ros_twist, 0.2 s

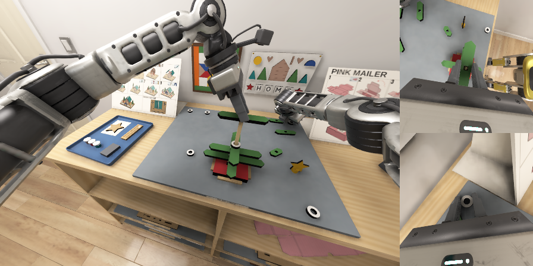R 680 -449 29, 36 -61 -70, -86 -50 0, 27. L 418 -106 226, -13 -48 -87, -97 26 0, 25. Base. Head 1 39. Camera 125 1 401, 77 1 -63, 1 -100 0

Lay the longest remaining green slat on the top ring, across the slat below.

right_twist: {linear: {x: 0.000, y: 0.000, z: 0.000}, angular: {x: 0.00, y: 0.00, z: 0.00}}
right_gripper: {position: 0.000}
left_twist: {linear: {x: 0.000, y: -0.001, z: -0.092}, angular: {x: 0.00, y: 0.00, z: 0.00}}
left_gripper: {position: 0.000}
cmd_vel: {linear: {x: 0.000, y: 0.000}, angular: {z: 0.00}}
head: {pan: 0.00, tilt: 0.00}
